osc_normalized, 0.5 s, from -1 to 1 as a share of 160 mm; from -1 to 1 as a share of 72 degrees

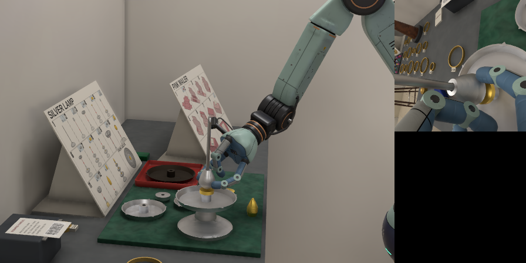R 522 162 148, 60 64 -48, -29 -39 -87, 41, tips 0 28 102, 24 15 147, -25 14 147. Base. Camera 406 1402 601, 11 -96 -27, -99 -12 4

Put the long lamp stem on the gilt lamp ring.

[0.001, 0.000, -0.020, 0.000, -0.001, 0.007, 0.42, 0.000, 0.000, 0.000, 0.111, 0.040, 0.023, -0.109, 0.033, 0.019, 0.000, 0.000, 0.000]
